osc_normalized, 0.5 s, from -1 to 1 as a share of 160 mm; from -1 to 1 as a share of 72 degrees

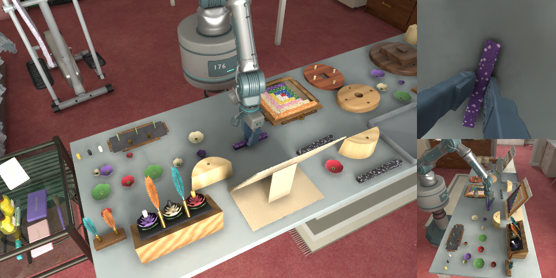R 651 -76 16, 1 0 -100, -98 -17 -1, 18. Base. Camera 1384 -395 860, -67 15 -73, 27 96 -5

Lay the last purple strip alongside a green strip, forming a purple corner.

[-0.213, 0.304, 0.289, -0.001, 0.000, -0.208, 0.71, 0.000, 0.000, 0.000]
